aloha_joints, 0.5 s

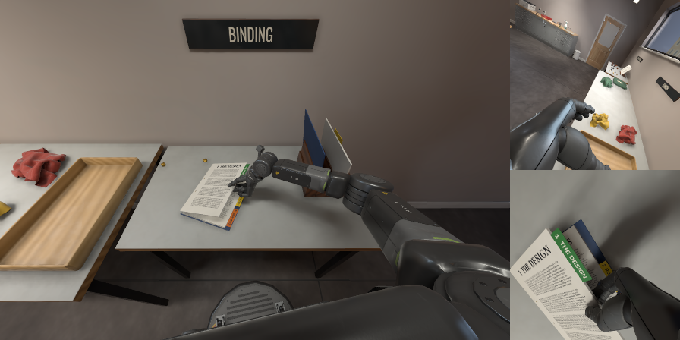R joints 56 25 -76 79 -108 54 -34, 517 10 869, 20 90 -39, 1 -40 -92, 0, tips 17 40 124, 23 55 125, 6 52 125, -10 40 63, -20 38 55. L joints 52 130 -1 139 -97 100 -24, 236 468 1392, 84 27 -48, 34 -94 6, 96, tips 15 12 123, 21 -106 124, 4 -106 125, -13 -107 122, -28 -104 102. Torso joints 373. Base. Head -10 48. Camera 69 -12 1464, 66 -12 -74, -17 -98 0
[0.899, 2.263, -0.019, 2.430, -1.697, 1.740, -0.416, 1.00, 0.015, 0.012, 0.123, 0.021, -0.106, 0.124, 0.004, -0.106, 0.125, -0.013, -0.107, 0.122, -0.028, -0.104, 0.102, 0.978, 0.444, -1.325, 1.385, -1.884, 0.948, -0.586, 0.00, 0.017, 0.040, 0.124, 0.023, 0.055, 0.125, 0.006, 0.052, 0.125, -0.010, 0.040, 0.063, -0.020, 0.038, 0.055, 0.373, 0.000, 0.000, 0.000, -0.175, 0.837]

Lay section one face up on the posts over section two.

[0.900, 2.264, -0.019, 2.430, -1.697, 1.740, -0.416, 1.00, 0.015, 0.012, 0.123, 0.021, -0.106, 0.124, 0.004, -0.106, 0.125, -0.013, -0.107, 0.122, -0.028, -0.104, 0.102, 1.076, 0.298, -1.449, 1.237, -1.935, 1.234, -0.433, 0.05, 0.017, 0.036, 0.125, 0.023, 0.059, 0.126, 0.007, 0.056, 0.125, -0.010, 0.040, 0.063, -0.020, 0.038, 0.054, 0.373, 0.000, 0.000, 0.000, -0.174, 0.837]
